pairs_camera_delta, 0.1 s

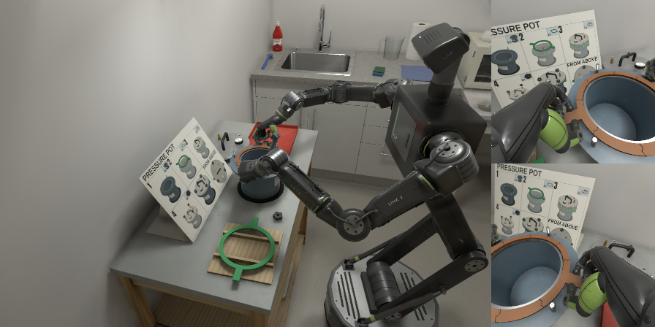R 79 -72 1406, -8 99 12, -97 -10 24, 8, tips 18 30 107, 18 62 108, 6 43 67, -10 40 59, -21 39 54. L 28 46 1244, 17 41 89, 96 12 -24, 8, tips 18 -30 107, 18 -62 108, 6 -44 67, -10 -40 59, -21 -39 53. Base. Camera 910, -5 -81 -59

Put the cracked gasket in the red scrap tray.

R: position x=+0 y=-8 z=-6 rotation rx=-0.1 ry=-0.1 rz=+0.1 grip=-8 thumb thumb_x=+0 thumb_y=+2 thumb_z=-2 index index_x=+1 index_y=-5 index_z=-2 middle middle_x=+0 middle_y=+0 middle_z=-3 ring ring_x=+0 ring_y=+1 ring_z=-2 little little_x=+0 little_y=+1 little_z=-2 | L: position x=+0 y=-8 z=-4 rotation rx=+0.1 ry=-0.1 rz=+0.1 grip=-8 thumb thumb_x=+0 thumb_y=-3 thumb_z=-2 index index_x=+1 index_y=+6 index_z=-3 middle middle_x=+0 middle_y=+0 middle_z=-3 ring ring_x=+0 ring_y=-1 ring_z=-2 little little_x=+0 little_y=-1 little_z=-1 | base forward=+0 left=+0 turn_left=+0.0
